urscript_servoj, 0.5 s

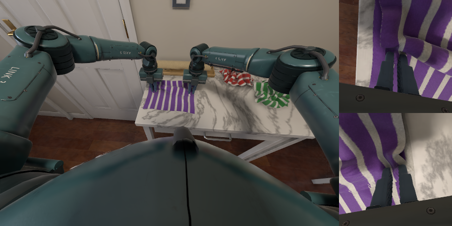R joints 88 10 -107 56 -81 75 -134, 575 -69 859, 0 0 -100, 0 -100 0, 11. L joints 93 20 -115 65 -76 69 -138, 572 141 859, 1 -2 -100, 0 -100 2, 8. Torso joints 383. Base. Head 6 54. Camera 102 7 1301, 58 6 -81, 10 -100 0
servoj([1.5432, 0.1677, -1.8723, 0.9767, -1.4137, 1.3041, -2.3468]) # right
rq_move(228) # right
servoj([1.6246, 0.3544, -2.0037, 1.1375, -1.3309, 1.2051, -2.4163]) # left
rq_move(237) # left
set_torso([0.383])
set_base([0.000, 0.000, 0.0000])
set_head([0.0984, 0.9506])

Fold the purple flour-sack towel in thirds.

servoj([1.5465, 0.1924, -1.8744, 1.0047, -1.4173, 1.2999, -2.3442]) # right
rq_move(191) # right
servoj([1.6300, 0.3729, -2.0087, 1.1565, -1.3379, 1.2060, -2.4150]) # left
rq_move(191) # left
set_base([0.000, 0.000, -0.0001])
set_head([0.0987, 0.9489])
